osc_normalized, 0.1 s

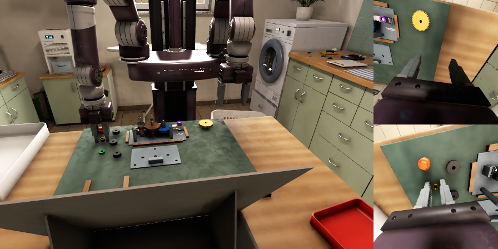R 342 -311 25, 0 0 -100, -1 100 0, 24. L 381 132 147, 0 -2 -100, 1 100 -2, 70. Base. Camera 1026 -135 444, -86 15 -49, 17 99 1

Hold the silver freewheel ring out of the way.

[-0.003, 0.001, 0.031, 0.000, 0.000, 0.000, 0.50, 0.000, 0.000, 0.000, 0.000, 0.000, 0.000, -0.49, 0.000, 0.000, 0.000]
